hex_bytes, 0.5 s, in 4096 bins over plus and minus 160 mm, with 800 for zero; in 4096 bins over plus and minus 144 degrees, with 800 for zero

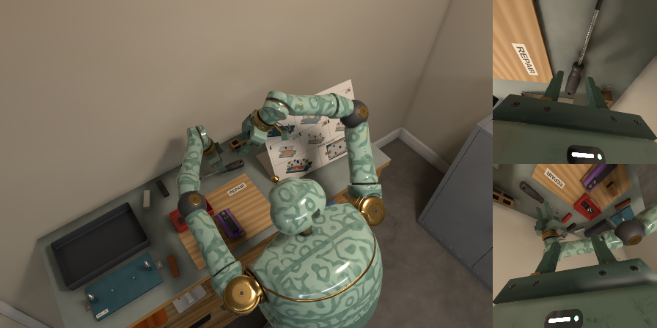R -76 940 793, -56 83 0, -2 -2 -100, 60. L -180 1212 926, 30 95 9, -36 3 93, 42. Base. Camera 1269, -5 79 61, 100 6 0

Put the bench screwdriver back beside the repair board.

8008008008008008007456C75BF4738008008009D6800800800
